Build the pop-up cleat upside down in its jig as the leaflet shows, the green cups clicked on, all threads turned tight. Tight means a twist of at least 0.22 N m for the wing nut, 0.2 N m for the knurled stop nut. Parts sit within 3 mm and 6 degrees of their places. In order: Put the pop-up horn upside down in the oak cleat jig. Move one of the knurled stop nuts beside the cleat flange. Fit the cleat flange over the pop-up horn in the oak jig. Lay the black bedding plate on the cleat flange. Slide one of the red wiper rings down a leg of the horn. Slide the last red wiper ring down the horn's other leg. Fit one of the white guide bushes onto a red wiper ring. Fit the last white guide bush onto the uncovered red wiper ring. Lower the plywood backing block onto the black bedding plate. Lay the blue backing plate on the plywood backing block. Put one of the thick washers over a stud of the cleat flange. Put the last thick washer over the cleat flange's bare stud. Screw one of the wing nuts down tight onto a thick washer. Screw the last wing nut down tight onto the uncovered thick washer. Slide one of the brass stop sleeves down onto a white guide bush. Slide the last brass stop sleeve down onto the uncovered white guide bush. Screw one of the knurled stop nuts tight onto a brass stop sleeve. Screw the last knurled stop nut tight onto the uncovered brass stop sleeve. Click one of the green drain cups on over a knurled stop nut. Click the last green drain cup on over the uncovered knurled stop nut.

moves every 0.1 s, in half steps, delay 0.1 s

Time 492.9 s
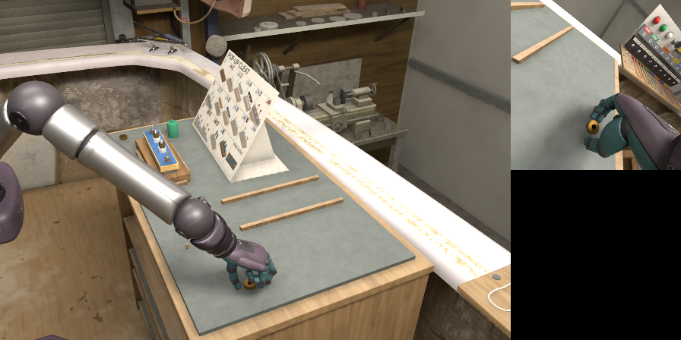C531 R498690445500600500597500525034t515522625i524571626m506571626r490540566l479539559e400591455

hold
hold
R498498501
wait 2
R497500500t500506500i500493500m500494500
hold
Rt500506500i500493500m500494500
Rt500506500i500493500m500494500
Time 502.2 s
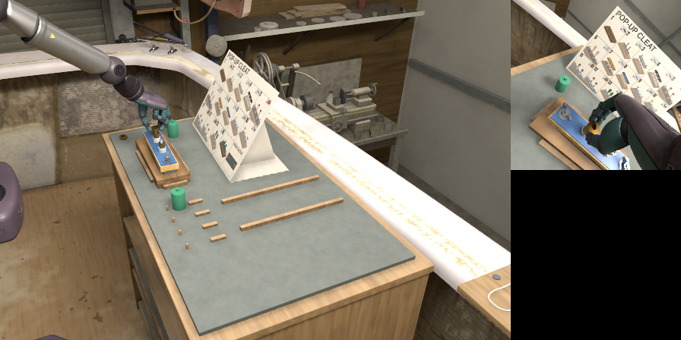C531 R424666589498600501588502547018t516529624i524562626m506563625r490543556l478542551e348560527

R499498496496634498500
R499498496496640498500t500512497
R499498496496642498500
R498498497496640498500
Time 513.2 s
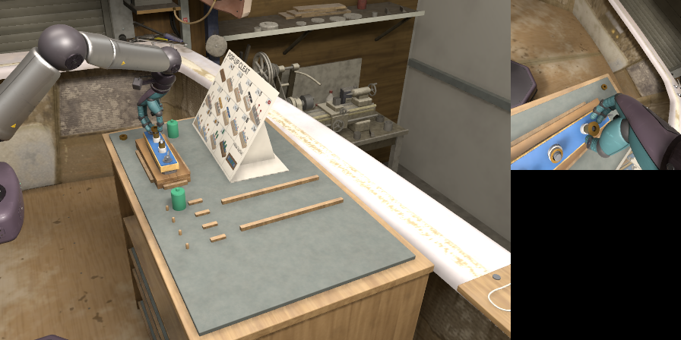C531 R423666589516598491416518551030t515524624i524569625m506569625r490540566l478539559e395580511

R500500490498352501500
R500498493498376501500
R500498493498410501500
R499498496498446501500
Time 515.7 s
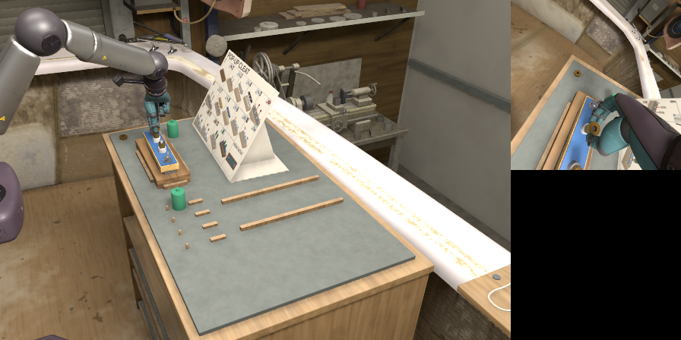C531 R423667589504598482476518595019t515528624i524561625m506563625r490540559l479540554e384569508

R504498492502642499500t501509498i499494498m500492497r500501498l500501499
R504498492502638499500
R503498490499638498500
R503498490499640498500r499501499l500501499
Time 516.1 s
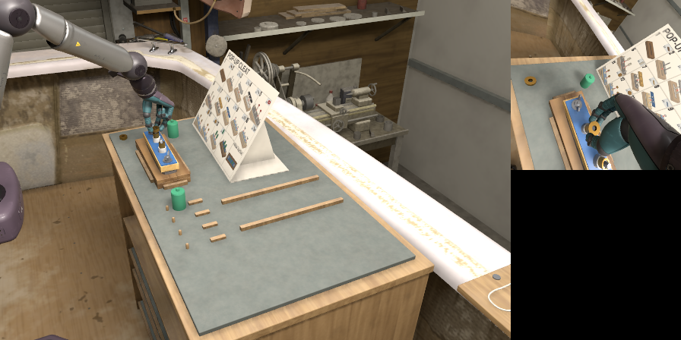C531 R424667589489598486559518579019t516528624i524561625m506563625r490541557l479541552e367562517

R502498489498644497500
R500498490498648497500
R499498488496650498500e418558611
R497498490496650498500t499510498i499495499r500501500
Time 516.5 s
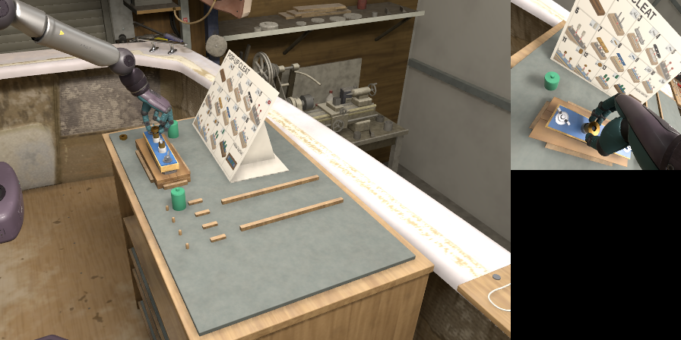C531 R424667589481598498597519516019t516527624i524561625m506563625r490542556l478542551e350564533

R496498491496652498500
R494498492497652500500
R492498493497650500500
R492498493497636500500
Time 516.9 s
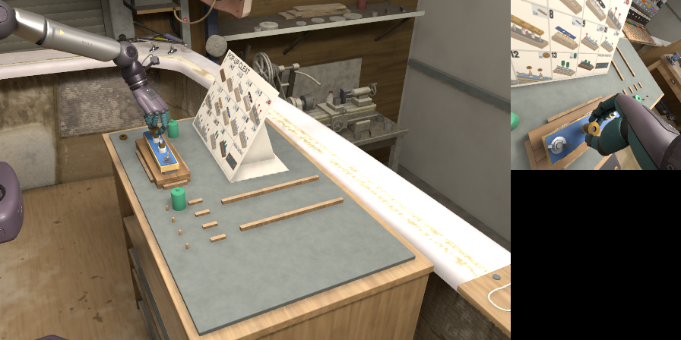C531 R424667588486598511578518440019t516527625i524560625m506562625r490543556l478542551e343575548

R492498496497614500500
R493498498500580500500
R495498496500546500500
R496498498
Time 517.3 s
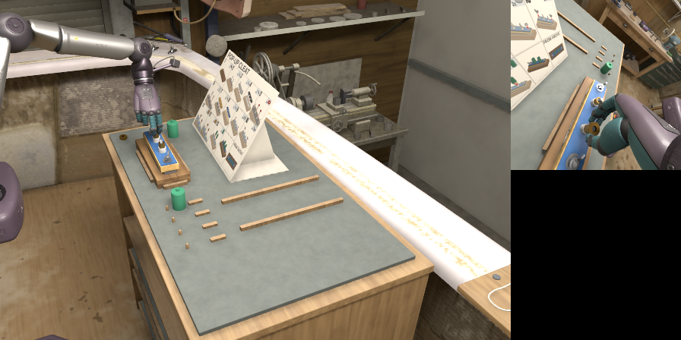C531 R424667588496599516524517404019t515527624i524560625m506563625r490543556l478542551e347585556

hold
hold
hold
R499498498501494502500t500507498i499497499m500495498
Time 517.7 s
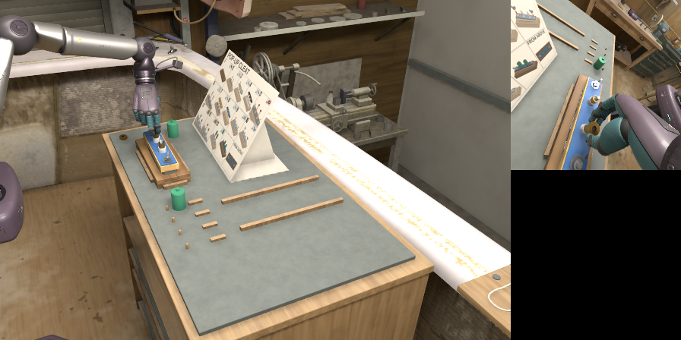C531 R424667588498599517515517403019t515527624i524560625m506563625r490543556l478542551e348586557

R499498498501490502500t500502500i500499500m500499500
R499498498501480502500t500499500i500501500m500501500
R499500498500468500500t500496500i500503500m500503500
R499500498500446500500t500495500i500505500m500504500
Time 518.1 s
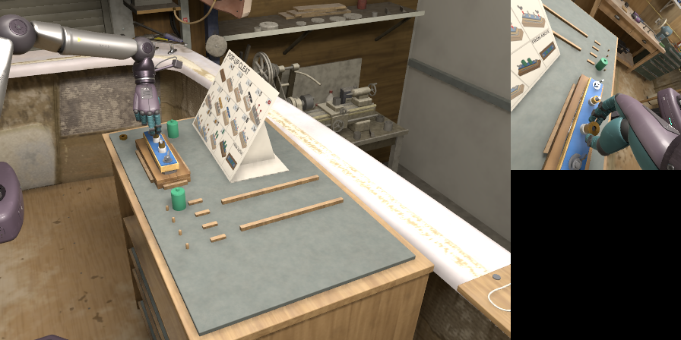C531 R424667588496598517521517404022t515526625i524562626m506564626r490543556l478542551e348586557

R502500499502422499500
R502498499502392499500t500499500m500502500
R504496499502366499500t500501500i500503500m500502500r500499502l500499501
R503496500500350500500t500502500r500500504l501497503
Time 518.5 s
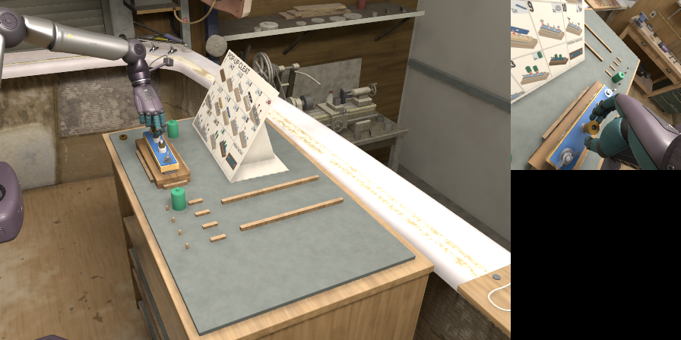C531 R424667588490598515552518416030t515522625i524566626m506568626r490543556l478542551e345580553

R501498502500344500500r500499503l501498505
R500498503500342497500r500498506
R497498502500342497500t500501500l500500502
R497496502503348498500r500499505l500500502
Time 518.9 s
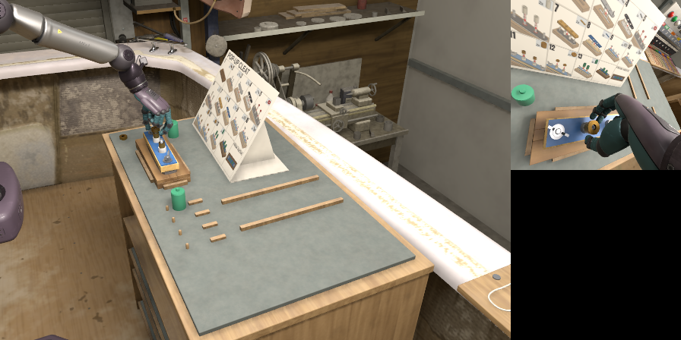C531 R424667588481598501598519491030t515524625i524569626m506569626r490541562l479539556e345569541

R497496502503354498500r500500502
R498494501503358498500r500500502l501500502
R498494501503360498500
R497494500502358499500l500500502
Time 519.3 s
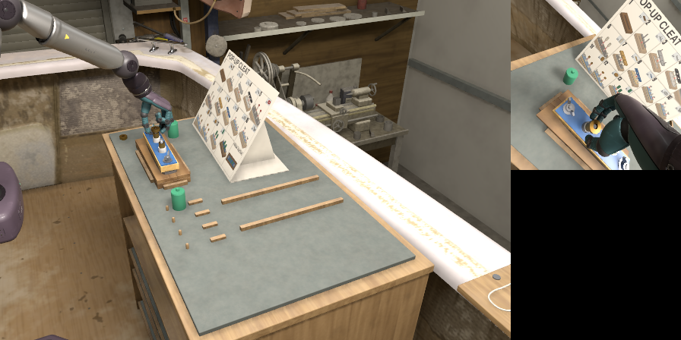C531 R423668589486598487574519564029t515525625i524569626m506569626r490540566l479539558e358562525

R497492500503354500500
R497492500504348502500l500500501
R497492500505344504500
R498494497505340504500
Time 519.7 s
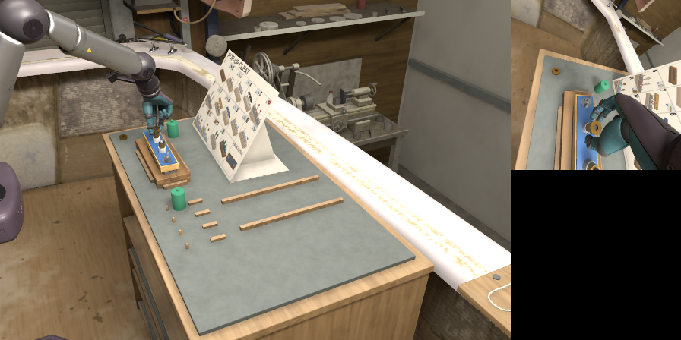C531 R423667589498598480517520597029t515525625i524569626m506569626r490540566l478539559e377565511

R498494494502340503500
R497496492502340503500e582584524
R498498491502342503500e563584545
R498498491500342503500e547580560
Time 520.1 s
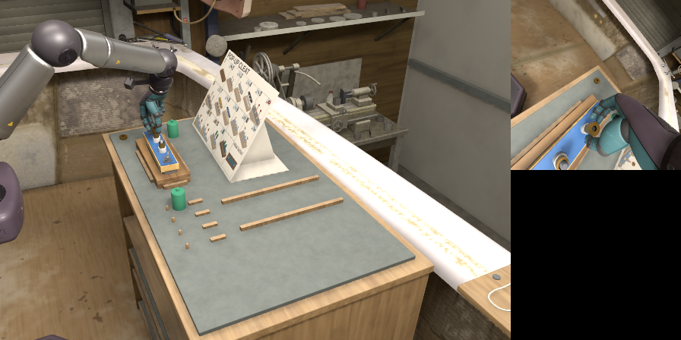C531 R423667589512598486437519576029t515525625i524569626m506569626r490540566l479539559e393577509

R498500491500342503500
R498498491498352501500
R498500491498376501500
R500498493498410501500
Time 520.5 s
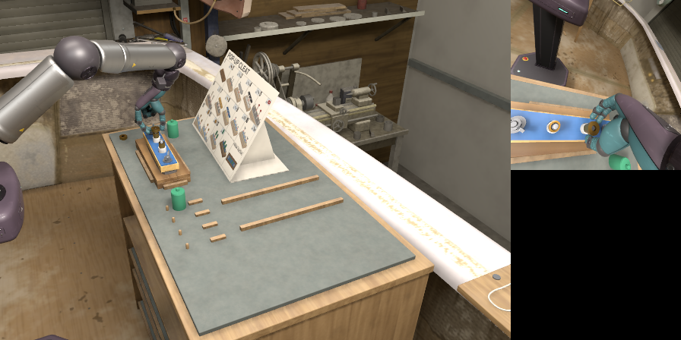C531 R423667589518598502402518494029t515525625i524569626m506569626r490540566l479539559e399588517

R500498493498446501500
hold
hold
hold
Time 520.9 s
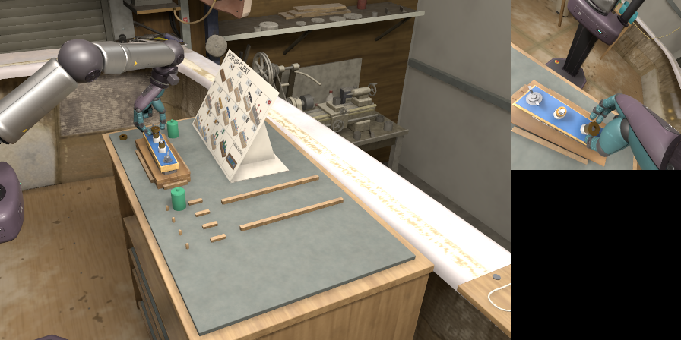C531 R423667588516598507408518464029t515525625i524569626m506569626r490540566l479539559e399591522

hold
R499498498t500506500i500494500m500494500
R497498500500502500500
R497498500500506500500t499501500i500493500m500494500
R496500498500512500500i500493499m500494499
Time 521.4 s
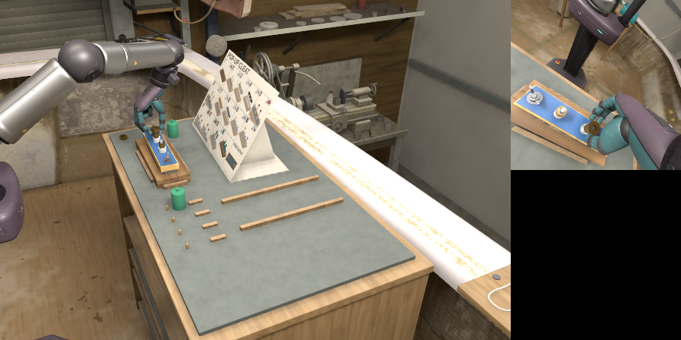C531 R424667588516598507409518464022t516527625i524564626m506565626r490540566l479539559e399591523

R499500498500532500500t500504499i499498499m500498499
R499498498500554500500t500511498i499498499m500498499r500500499l500500499
R500498500500588500500t501516496i499497499m500497498r500500497l501500497
R498498501500618500500t502515496i499495498m500495497
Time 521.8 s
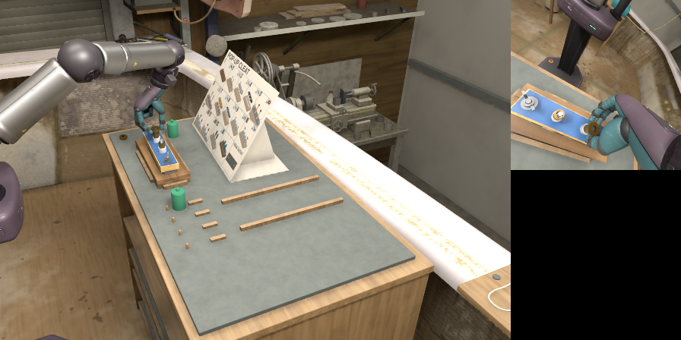C531 R423667588517598504404518476021t515527625i524562625m506563626r490540566l478539559e400591521

R500498503500638500500m500494497r500500497l501501497
R500498503500648500500t502512497m500493498r500500497
R501498502503650500500r500500497l500501498
R503498500503652500500
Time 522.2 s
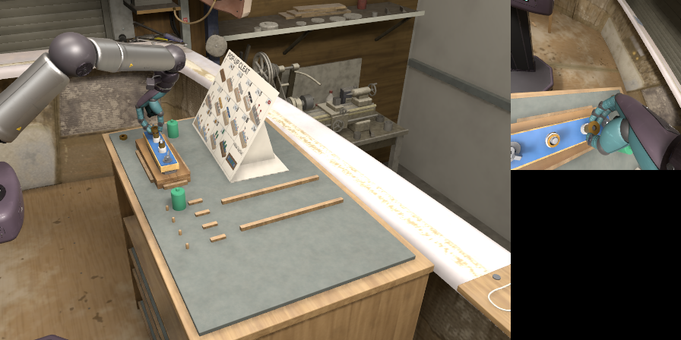C531 R423667589516598492410518541019t515529624i524562625m507564625r490540562l479540555e398584513

R504498499503652500500r500500497l500500498
R504498499500652500500
R505498496500652500500t502513497r500501497l500501498
R505498496502650499500
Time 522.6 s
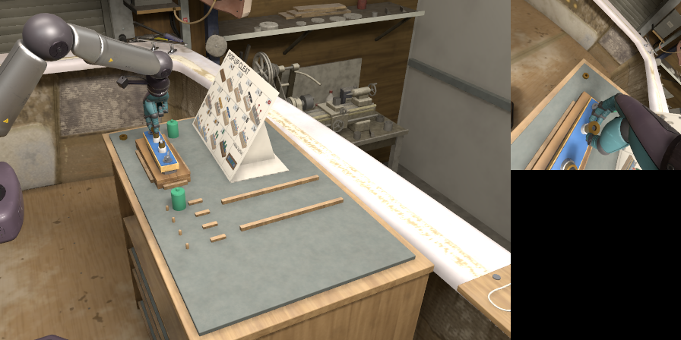C531 R423667589505598483469518593019t515528625i524562625m507564626r490540559l479540553e388572508

R504498495500646497500
R502500493500642497500r500501499l500501499
R502498493500640497500
R502498493500638497500
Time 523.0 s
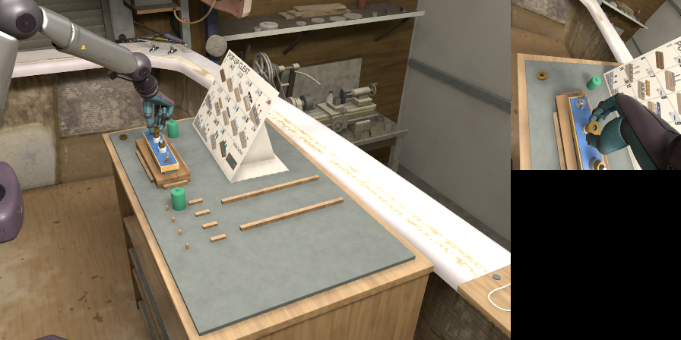C531 R424667589491598484545518587019t515529625i524562625m507564626r490541557l478541552e371563515

R501498492499640498500m499493497r499501499
R501498492499644498500
R500498490498648497500
R500498490496650498500
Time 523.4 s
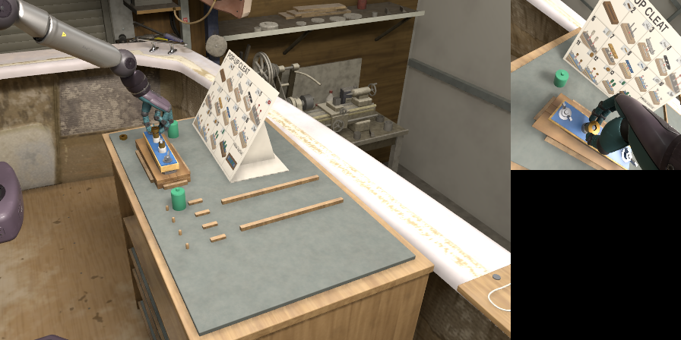C531 R424667589483598493589519541019t516529625i524562625m506564625r490542556l478542551e353563530

R498498491496652498500
R496498491496652498500
R494498492496652498500
R494498492497650500500
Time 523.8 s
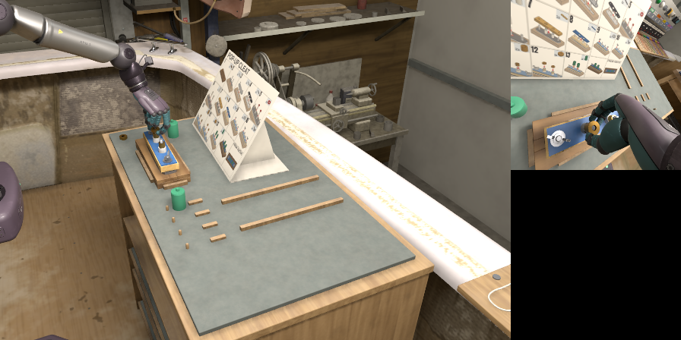C531 R424667588484598509587519454019t516528625i524562625m506563625r490542556l478542551e344572545

R494498495497636500500
R494498495498614501500
R495498496498580501500
R496498495500546500500
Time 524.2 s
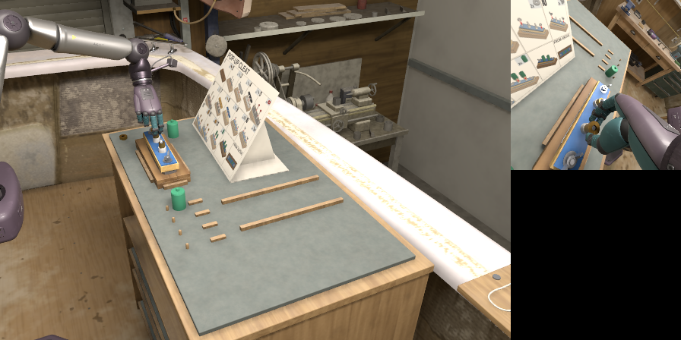C531 R424667588495598516532517407019t516529625i524562625m506563625r490542556l478542551e347583555

hold
R498498497
Re499508506
hold
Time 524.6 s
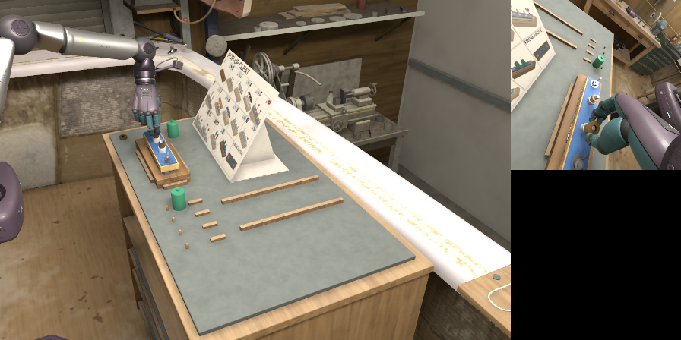C531 R424667588498599517512517402019t516528625i524562625m506563625r490542556l478542551e349586557

hold
hold
Ri499495499m500494498r500501500
R498498497500496500500t500506498i500498499m500497499
R499498496500492500500t500499500i500500499m500501500r500499500
